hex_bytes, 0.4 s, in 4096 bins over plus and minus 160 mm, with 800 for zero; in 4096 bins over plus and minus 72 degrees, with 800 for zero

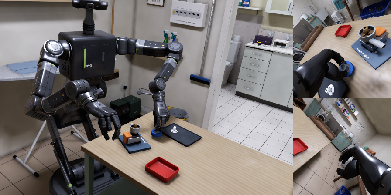R -84 515 835, 27 89 -37, 80 -42 -43, 22, tips 15 28 124, 24 65 125, 6 65 125, -10 40 66, -21 39 60. L 118 680 1224, 0 100 0, -31 0 95, 19, tips 16 -30 124, 24 -64 125, 6 -63 125, -10 -42 56, -22 -41 51. Base. Camera 1541, 4 39 92, 100 -9 0

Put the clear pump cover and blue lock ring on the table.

8017FD7FB800800800C4C8008008008008008008008008008008008008008008008008008EC800800800F4E7F187882480D7C18168037E2819800800800800800800800800800
